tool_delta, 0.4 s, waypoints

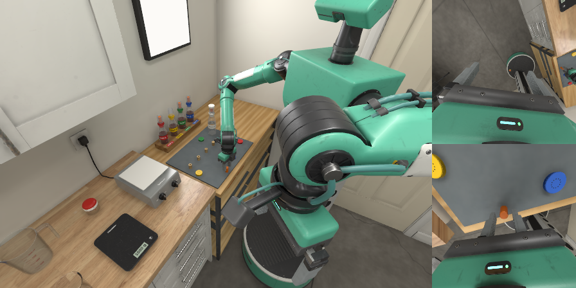R 56 882 865, 0 100 0, 64 0 77, 36. L 101 343 171, 0 100 0, -30 0 95, 110. Base. Camera 932, -1 64 77, 100 1 0

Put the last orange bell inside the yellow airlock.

R500500500500501501464 L500501500500500500500 B500500500
